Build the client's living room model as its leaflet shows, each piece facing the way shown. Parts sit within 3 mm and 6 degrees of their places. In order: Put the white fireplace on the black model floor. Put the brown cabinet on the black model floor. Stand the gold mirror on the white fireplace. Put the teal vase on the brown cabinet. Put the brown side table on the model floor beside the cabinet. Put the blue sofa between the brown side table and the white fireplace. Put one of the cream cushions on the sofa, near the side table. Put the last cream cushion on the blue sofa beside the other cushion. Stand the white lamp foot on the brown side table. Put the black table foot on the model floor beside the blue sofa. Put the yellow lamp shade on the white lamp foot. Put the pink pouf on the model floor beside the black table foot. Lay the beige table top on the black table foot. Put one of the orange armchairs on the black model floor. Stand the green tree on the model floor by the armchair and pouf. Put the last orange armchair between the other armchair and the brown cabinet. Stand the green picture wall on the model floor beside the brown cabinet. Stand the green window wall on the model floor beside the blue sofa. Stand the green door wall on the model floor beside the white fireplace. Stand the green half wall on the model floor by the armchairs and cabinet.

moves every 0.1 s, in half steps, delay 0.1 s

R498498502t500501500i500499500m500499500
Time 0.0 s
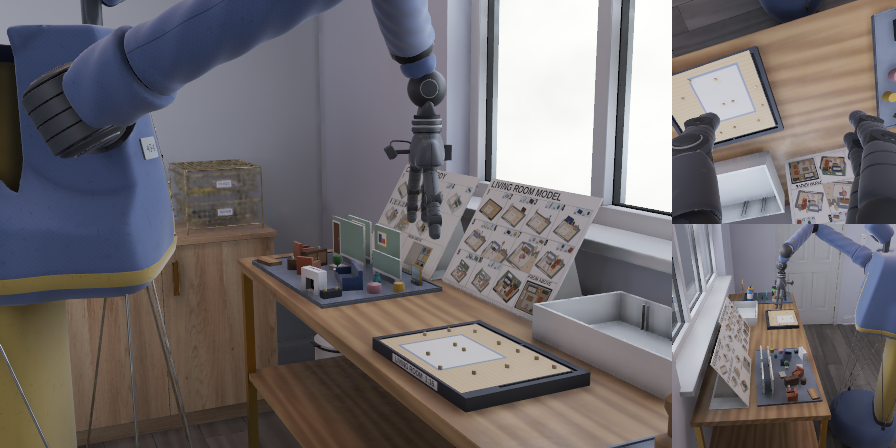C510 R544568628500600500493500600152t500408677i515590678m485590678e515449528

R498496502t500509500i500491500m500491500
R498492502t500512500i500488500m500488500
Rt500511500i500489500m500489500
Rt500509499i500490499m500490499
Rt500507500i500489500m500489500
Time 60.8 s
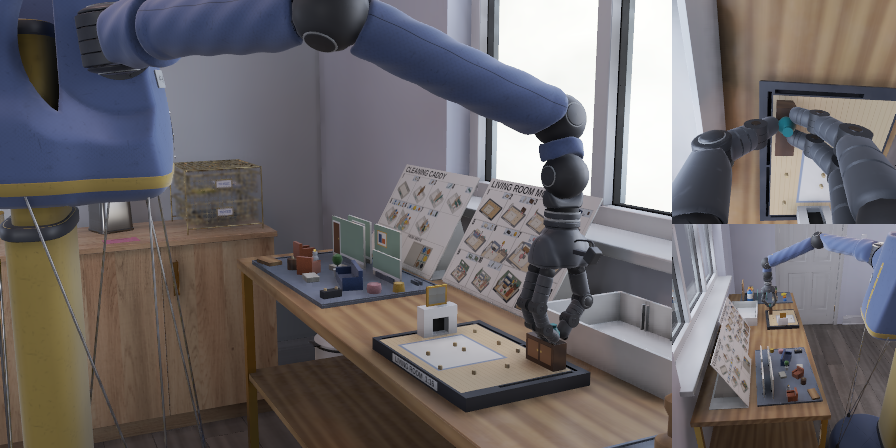C510 R592605563497600497409496459011t500482675i515516677m485515677e496472552

Rt500496500i500504500m500504500
R498498502t500494501i500507501m500508501
Ri500508501m500509502
Rt500496501i500509501m500509502
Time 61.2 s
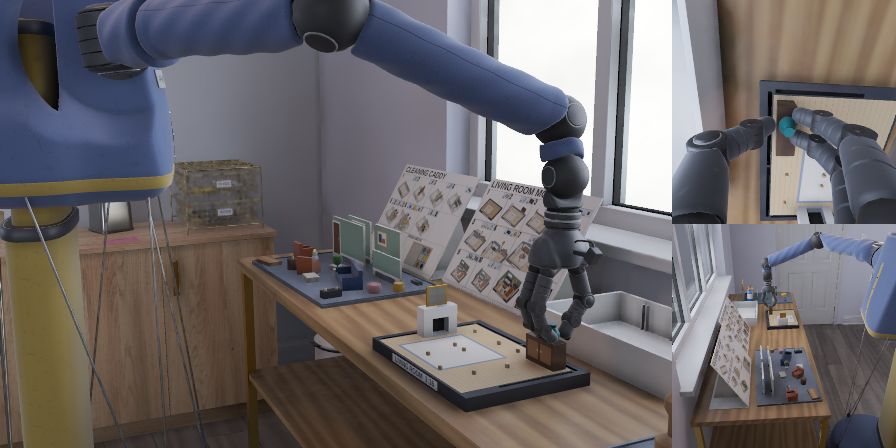C510 R592605563496600497409496459020t500477676i515520677m485520677e496472552

Ri500507501m500508502
R496494502i500503501m500507502
R496474502i500498500
R496450502t500494500i500502500m500507500
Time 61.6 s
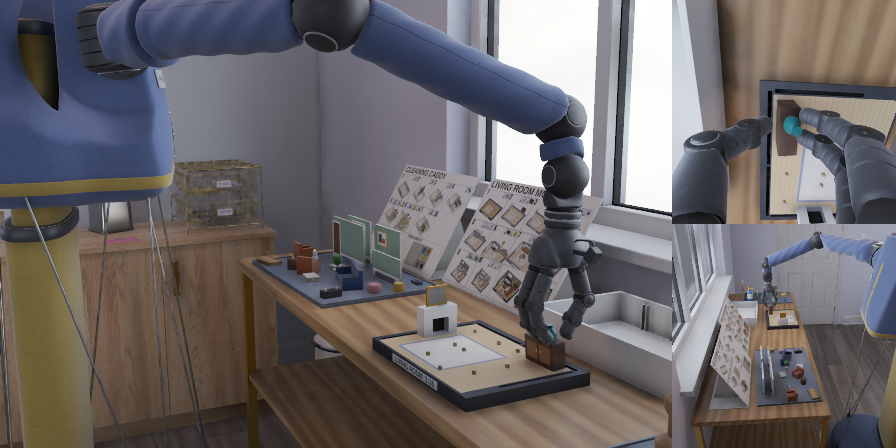C510 R592605563496600497409495459031t500475676i515528678m485528679e496472552

R489430514i500503499m500503499
R479426533i500504500m500501499
R457438566
R438458595t500499500e488476489
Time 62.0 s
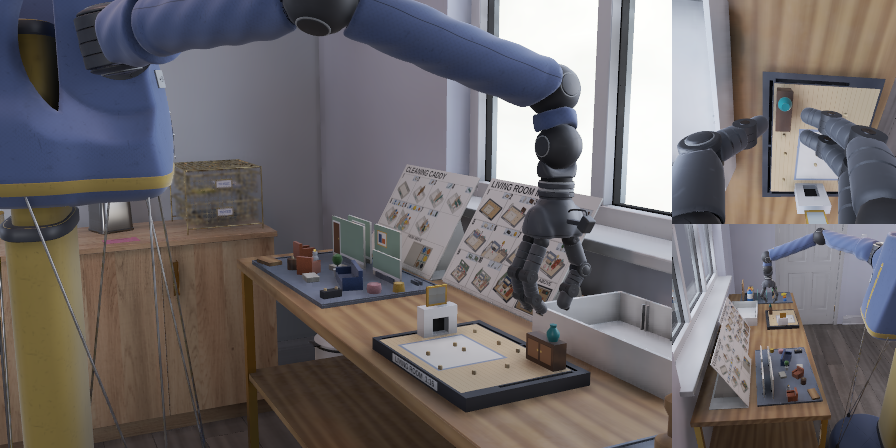C510 R589591568497600497409496459039t500469676i515530678m485531678e493465548

R429476611
R429488615
R427496615
R427498615502500502500e508502508
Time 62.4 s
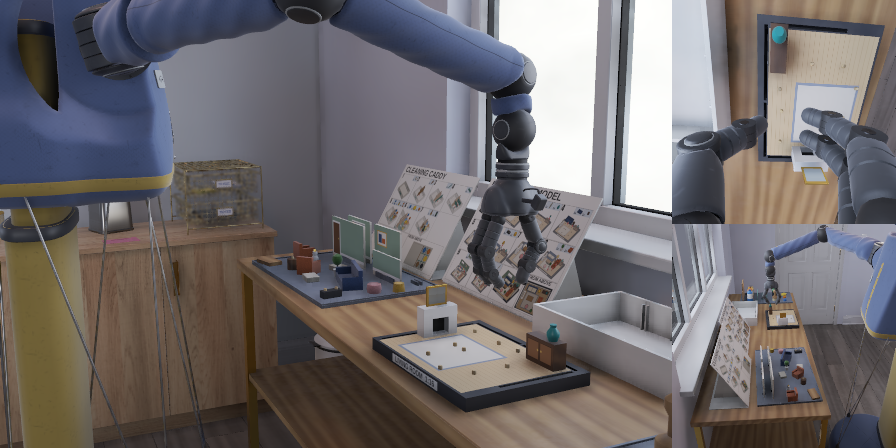C510 R575587591498600496409496459040t500468676i515530678m485531678e489461545

R427500617e513500515
R427498617e519502521
R427498617e523504525
R427498615e527502531
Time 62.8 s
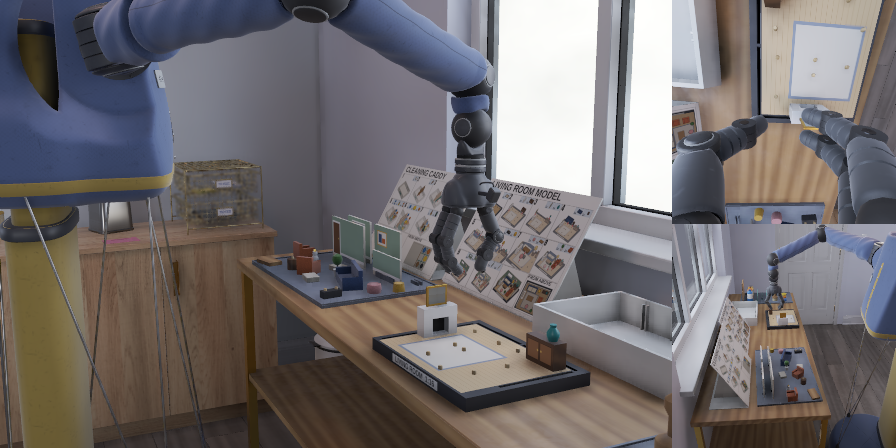C510 R560587615498600496409496459040t500468676i515530678m485531678e491461547

R425498617e529504533
R427498617e534506542
R427500617e538506548
R427500617e540506552
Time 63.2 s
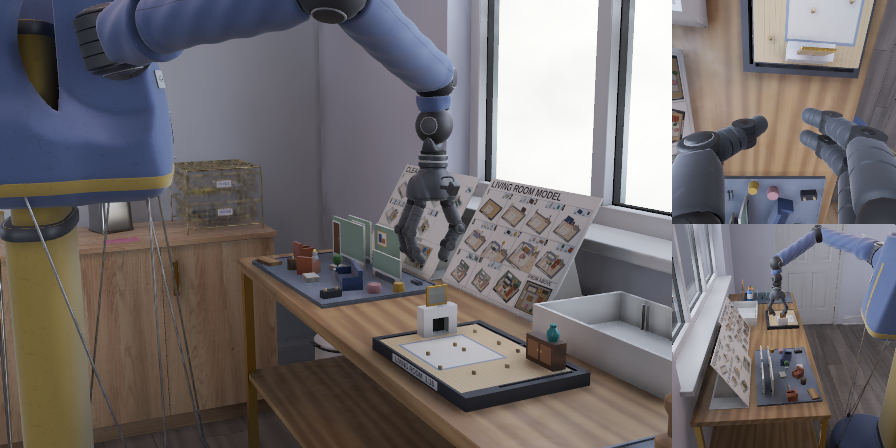C510 R545587640497600497409496460040t500468676i515530678m485531678e497461555

R427498617502500500500e541506562
R427498615e541504564
R427498615e543506572
R427496615e545508582
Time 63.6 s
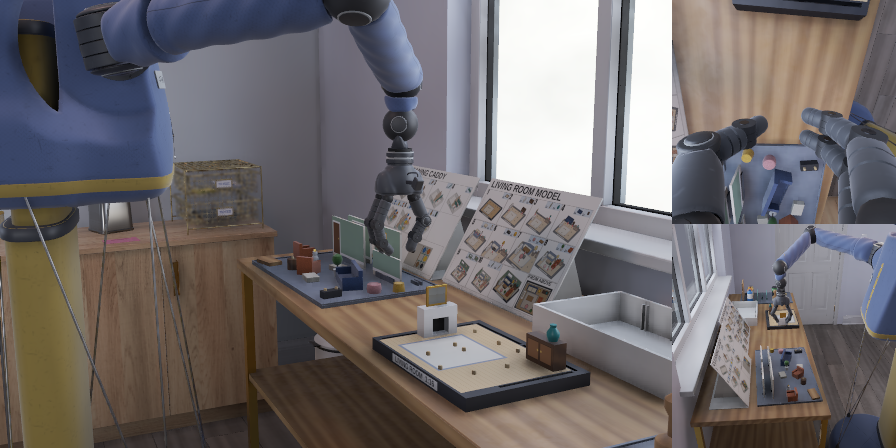C510 R530587664498600497409497460040t500468676i515530678m485531678e507461569

R427496617e544508586
R427498615e542510592
R427498615e540510598
R429498615502500500500e536510604
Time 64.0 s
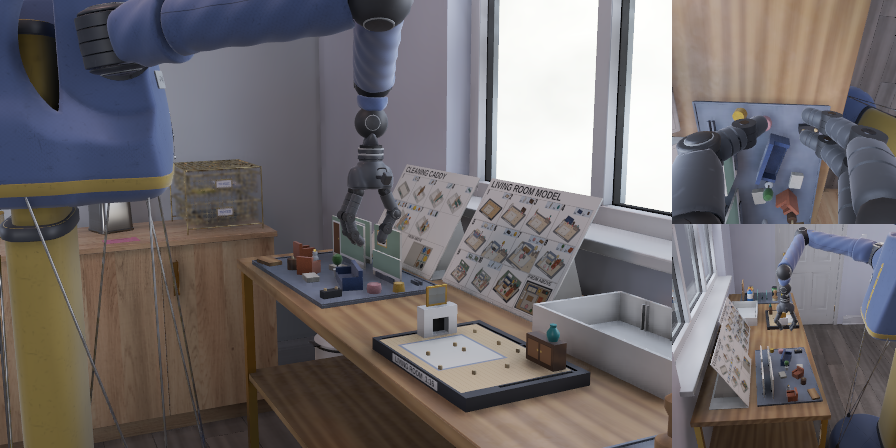C510 R515587689498600497409497460040t500468676i515530678m485531678e517462589

R427498615e531514611
R427498613e527512613
R427498613e521514619
R429496615e517514619
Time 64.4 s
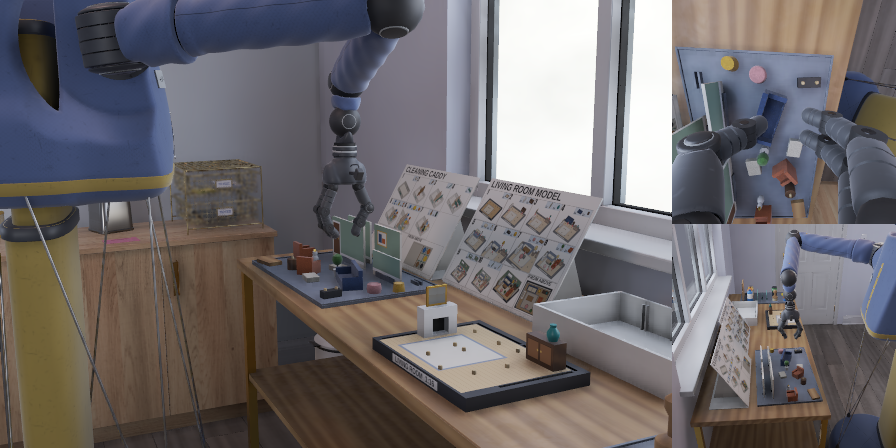C510 R500587714498600498409497460040t500468676i515530678m485531678e524463615

R427498613e511514621
R429496613e503506626
R434500601e495476622
R446496586e490468604
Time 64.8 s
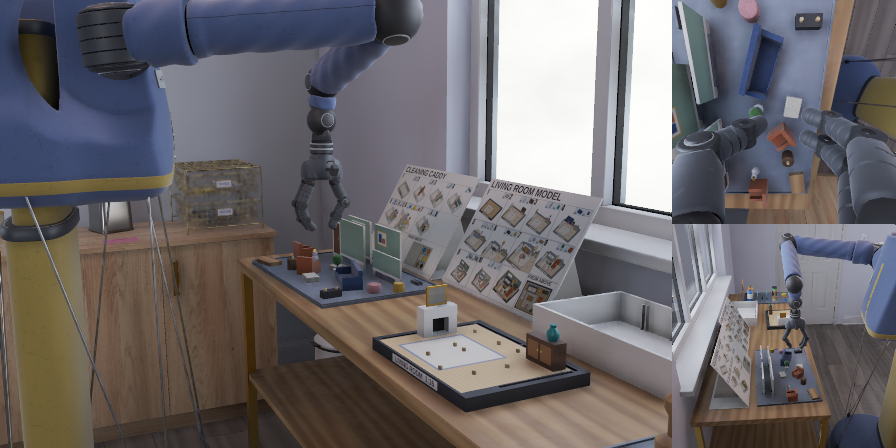C510 R485587738497600498409497460040t500468676i515530678m485531678e526465644

R457498568e491488574
R464502554502500500500e492508556
R468504551
R468508551
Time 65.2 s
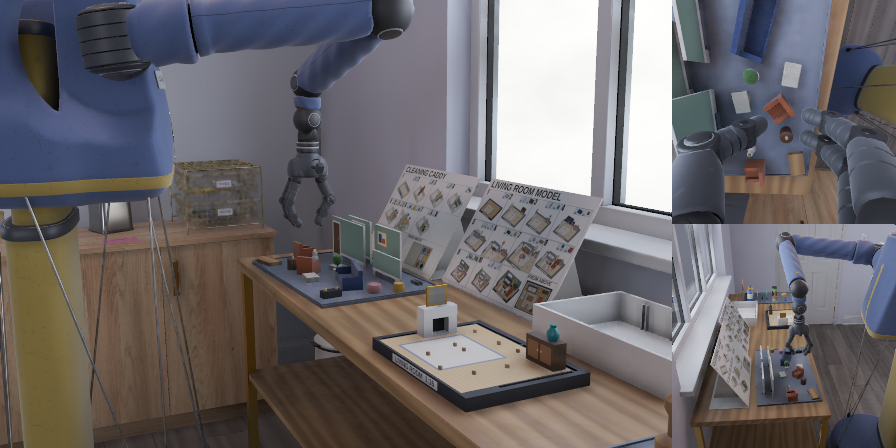C510 R477588752498600498409497460040t500468676i515530678m485531678e524461664

R466514551
R468520549
R470528545
R474534541
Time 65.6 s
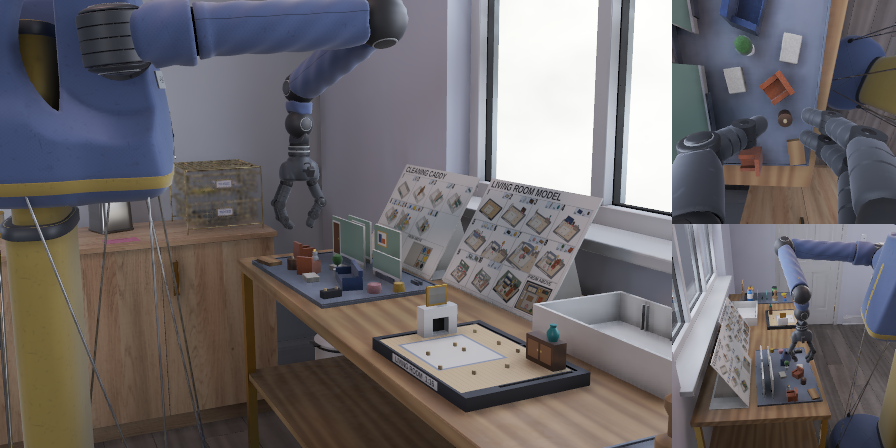C510 R470592762497600498409497460040t500468676i515530678m485531678e522465676

R479542531
R483548523e493536528
R487552515
R494546510
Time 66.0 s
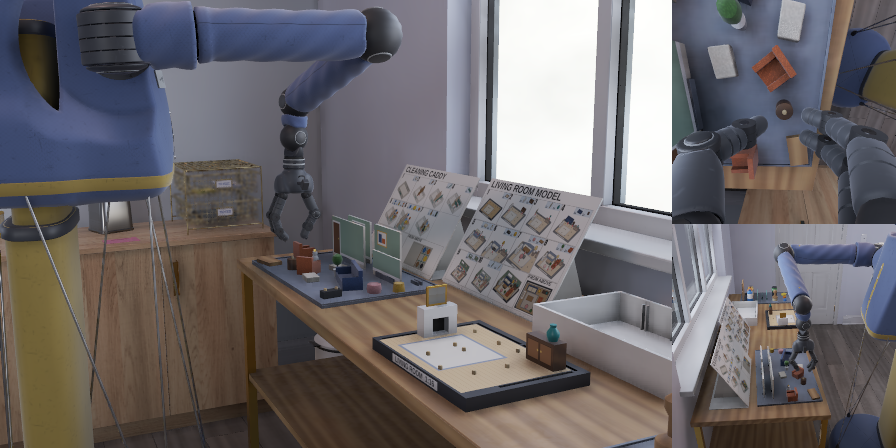C510 R466601768497600498409497460040t500468676i515530678m485531678e519473685

R494528502
hold
hold
R498498502
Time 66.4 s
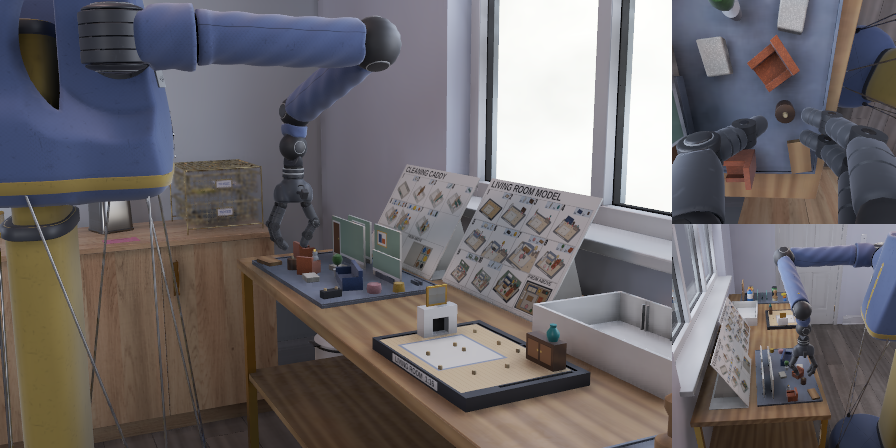C510 R466607769497600498409497460040t500468676i515530678m485531678e519477686

hold
hold
R498518502
R496538502
R496550500
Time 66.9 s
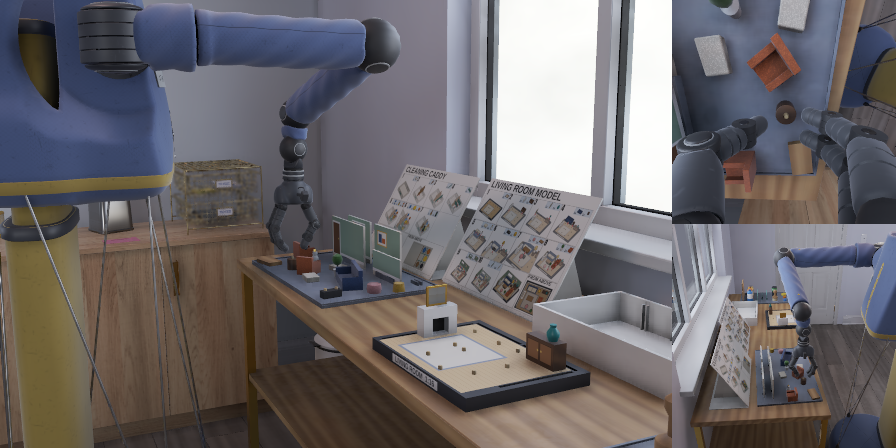C510 R466609769497600499409497460040t500468676i515530678m485531678e519478687

R496546500
R498540500
R498530502
R498516500
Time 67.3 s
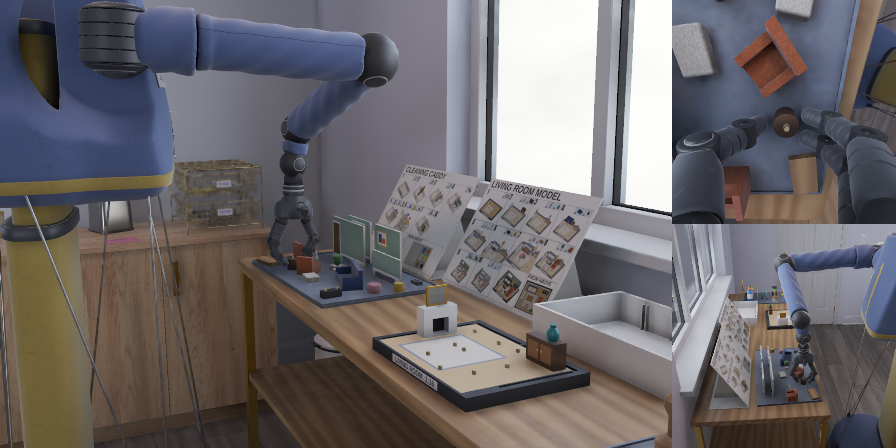C510 R466619769497600498409497460040t500468676i515530678m485531678e518486688

hold
hold
Rt500504500i500496500m500496500
Rt500507500i500494500m500493500
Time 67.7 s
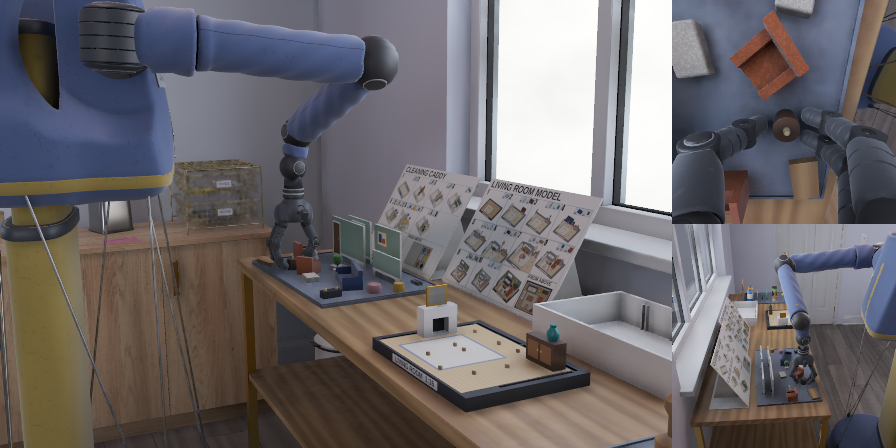C510 R466620769497600499409497460040t500468676i515530678m485531678e518488688

Rt500504499i500497499m500497499
Rt500502500i500497500m500498500
Rt500504500i500495500m500496500
Ri500496501
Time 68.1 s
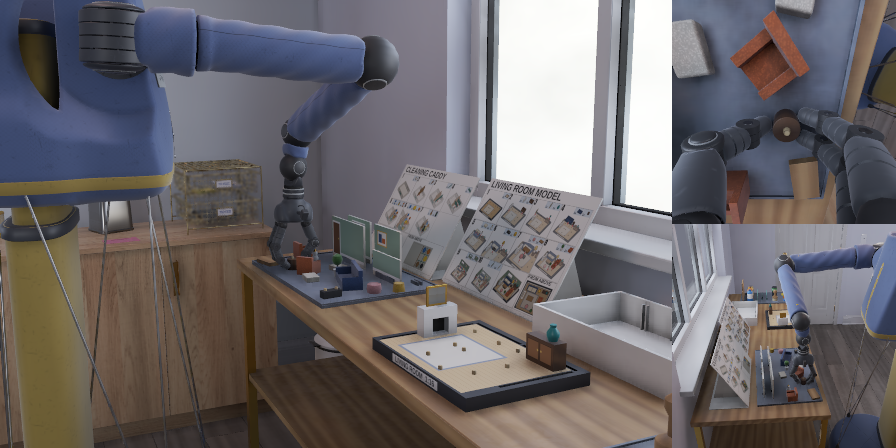C510 R466620769497600499409497460030t500473676i515526678m485526678e518488688

Rt500504500i500495500m500496500
Rt500501500i500499500m500499500
R498498502t500505498i500495498m500497499
Rt500509497i500493497m500495498
R498496502t500509497i500492497m500494498
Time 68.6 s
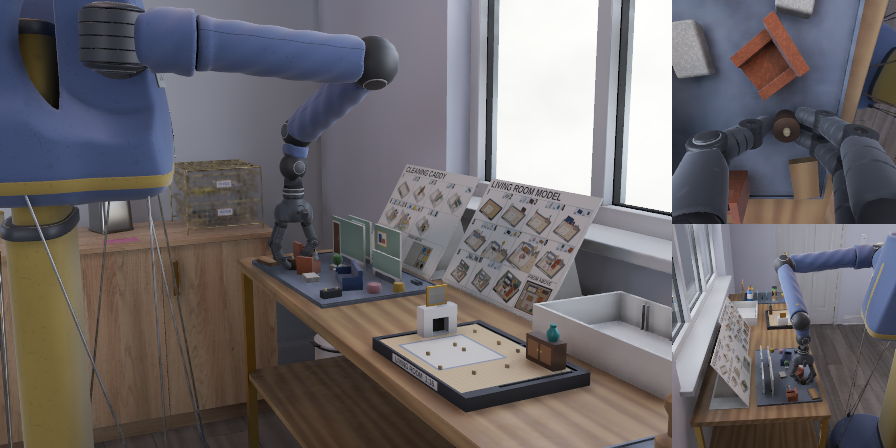C510 R466620769497600499409497460024t500476676i515523678m485523678e518488688

R498488500t500510497i500491497m500493498e502488498
R498478500
R498472500t500509497m500494499
R498474502
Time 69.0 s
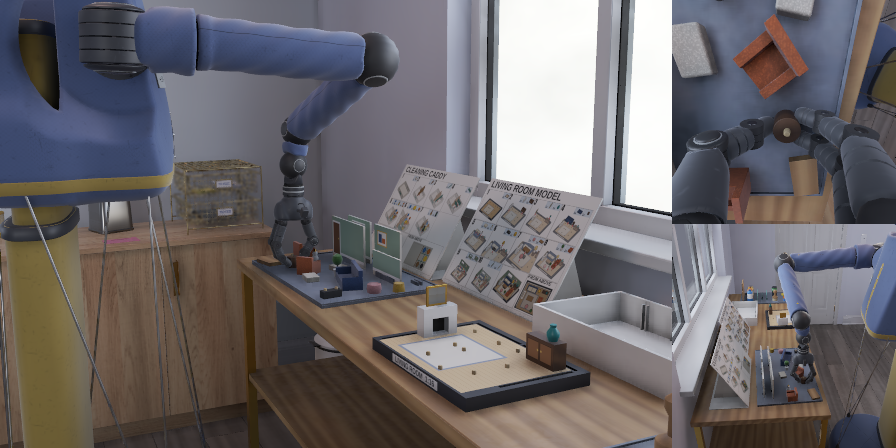C510 R466618769498600499409497460021t500478676i515522678m485521677e518485688

R498484502
hold
hold
hold
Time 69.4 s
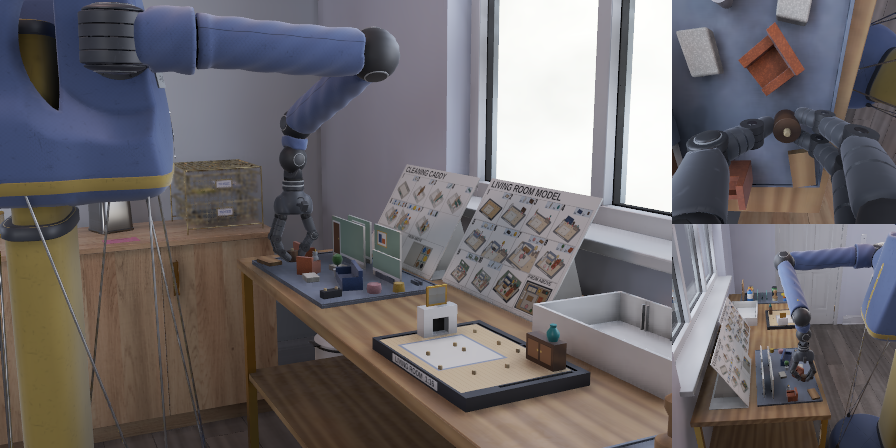C510 R466615769497600499409497460021t500478676i515522678m485521678e518483687

R498470500t500508497i500492498m500495498
R502440494
R513412479
R524400459t500509497i500491497m500494498e521422439
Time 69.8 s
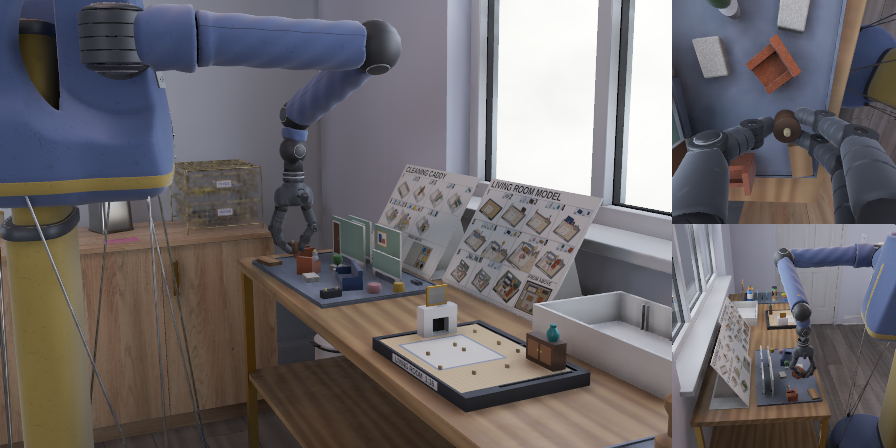C510 R467607768498600499409497460021t500478676i515522678m485521677e519479686

R541410432t500511497i500490497m500493498e524424411
R554432410t500511496i500489497m500492498e525440389
R563462397t500512496
R569482391t500511496
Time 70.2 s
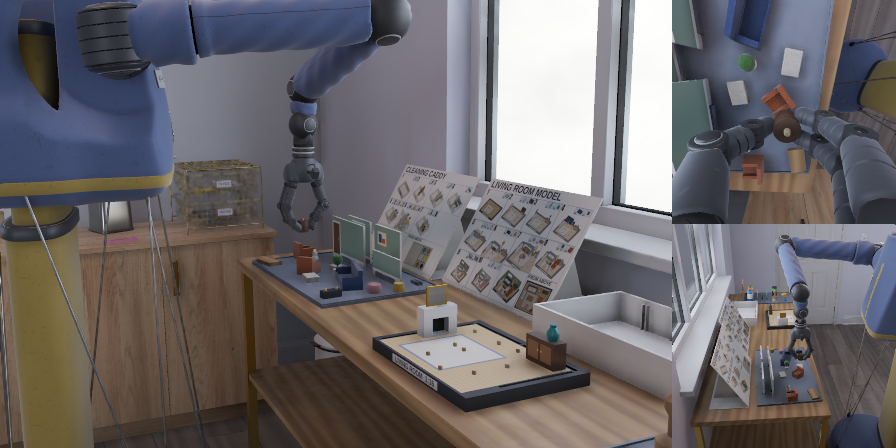C510 R476590752498600499409498459021t500478676i515522678m485521678e523464669

R569496387i500490497m500493498
R569496389t500506498i500493498m500496499e506488362
R567496389e498486366
R567498391500500500500i500494498e492488364
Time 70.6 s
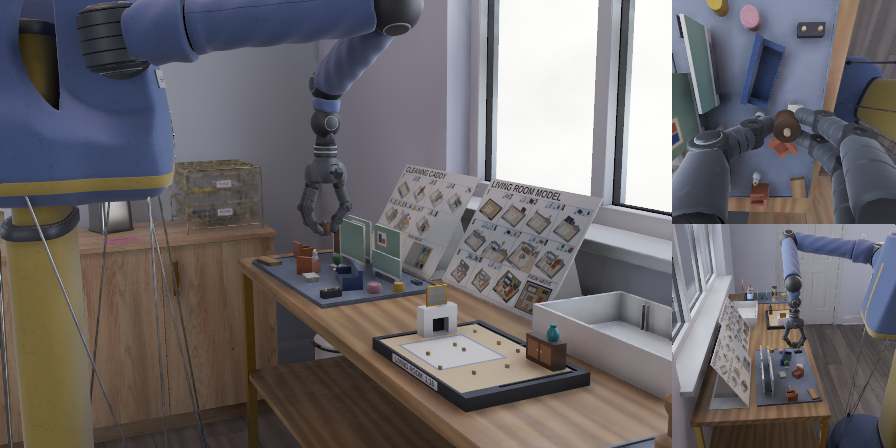C510 R492589728498600499409497460021t500478676i515522678m485521678e526460640

R567498393t500506498m500497499e486490365
R569498391498500500500e480492371
R567498391i500493498m500496499e473496377
R567498391e469494383
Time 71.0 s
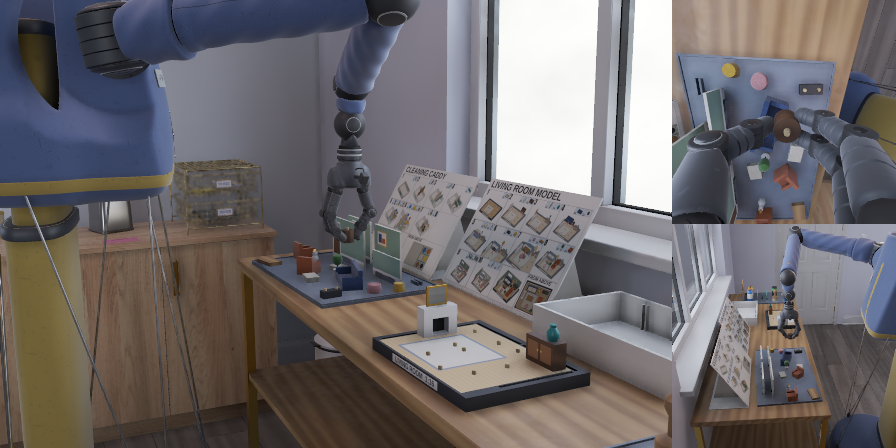C510 R506589704497600500409497459022t500478676i515522678m485521678e523458611

R569498389i500494498e463494382
R569498389t500507498i500493498e461496392
R567498391t500506498i500494498e458500398
R569496391i500493498e456498404
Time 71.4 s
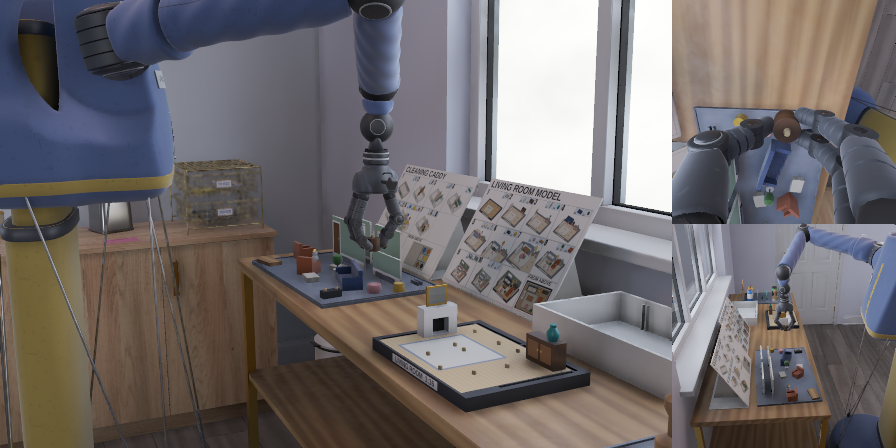C510 R521589680497600500409497459022t500478676i515522678m485521678e515457587

R567498391i500494498m500497499e454500408
R569496391500500500500i500493498m500496499e455498422
R569496391t500507497m500495498
R567496393t500508497i500492497
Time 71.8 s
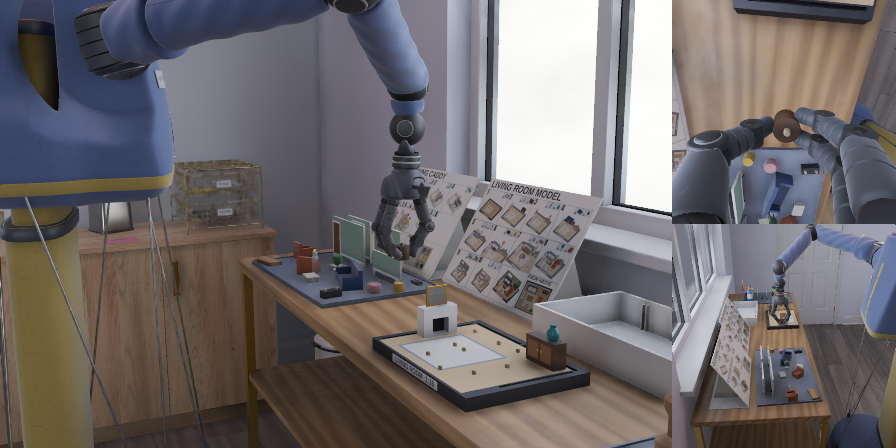C510 R536589656496600500409497459022t500478676i515522678m485521678e505456567

R567498391
R567498391t500509497i500491497m500494498e466504452
R569496391t500511497i500490497m500493498e472500463
R569496391t500511496e475502469
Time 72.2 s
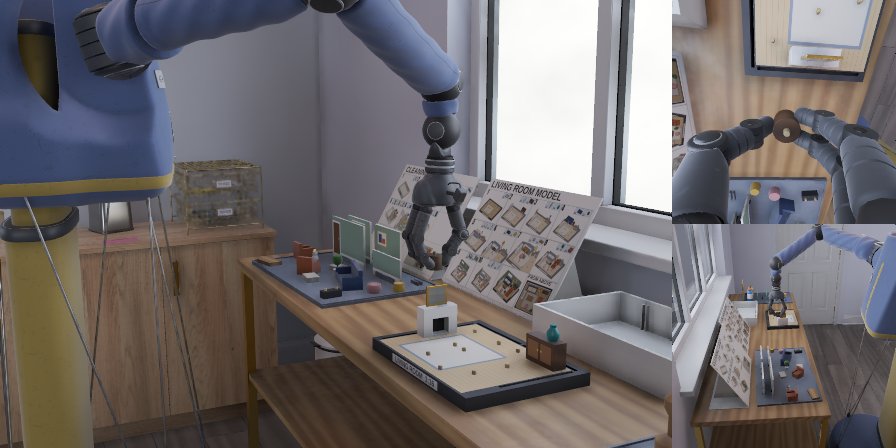C510 R551589632496600500409497459021t500478676i515522678m485521677e496457554

R565496393e477506471
R562496401e485504481
R550496418498500500500
R539498438t500509497
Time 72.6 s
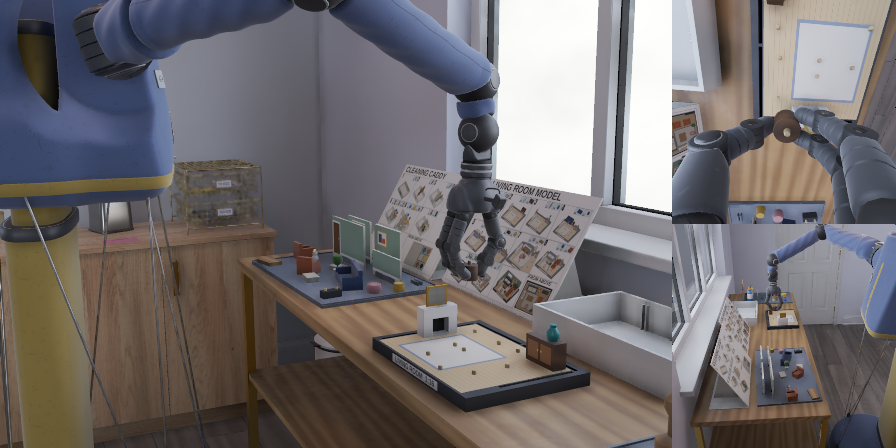C510 R565589609496600500409497459021t500478676i515522678m485521677e491457548

R532500449
R530504451t500508497i500491497m500495498
R528508453t500506498i500493498m500496499
R526514455e502536496
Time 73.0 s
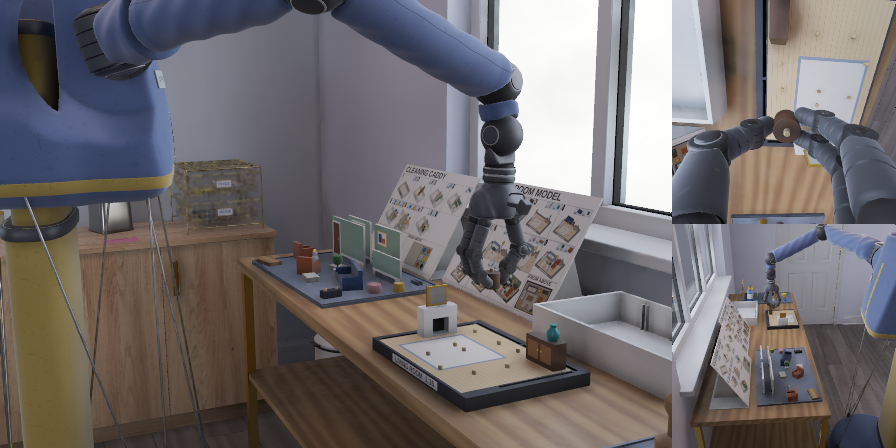C510 R573590597496600500409496459021t500478676i515522678m485521677e491458547

R526520457
R522528459t500507498
R521534467
R517540473
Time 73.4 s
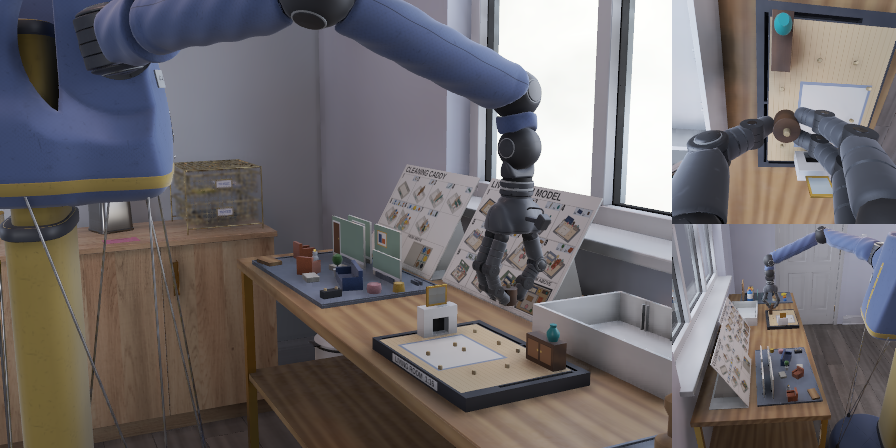C510 R578596588496600500409496459021t500478676i515522678m485521678e491463547

R511546478
R509550484t500508497i500492497m500495498
R504550492t500509497i500491497m500494498e510552506
R500544498
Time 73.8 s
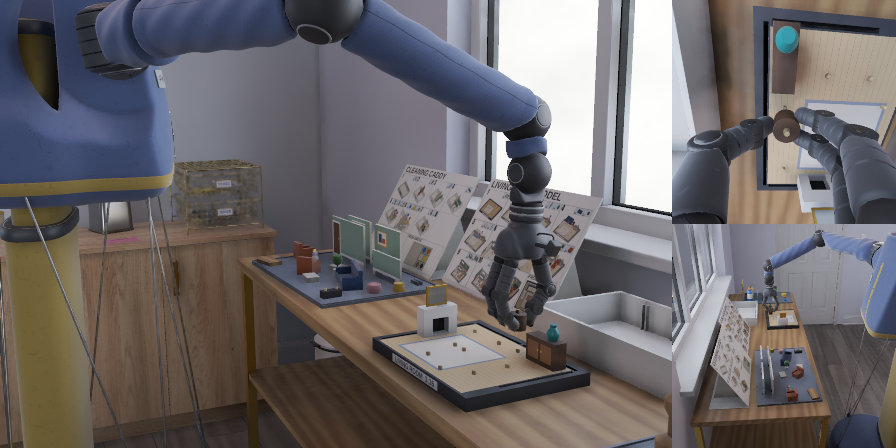C510 R582607583496600499409496459021t500478676i515522678m485521677e494469549

R496526498i500492498m500495499
Rt500507498i500493498m500497499
hold
Ri500493498
